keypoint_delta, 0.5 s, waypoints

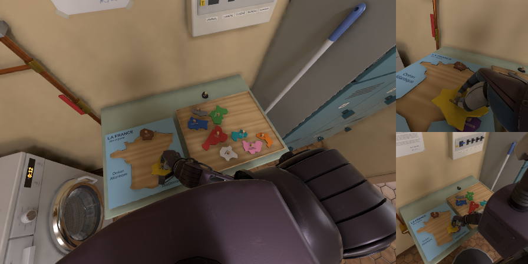R -145 594 155, -51 85 -13, -26 -1 97, 2, tips 13 29 104, 13 49 105, 6 38 53, -9 35 47, -18 35 43. Camera 1546, 0 89 45, 100 0 0

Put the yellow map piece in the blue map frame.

R434521469506501488504501478t501508498i501492498m500500500r500500500l500500500
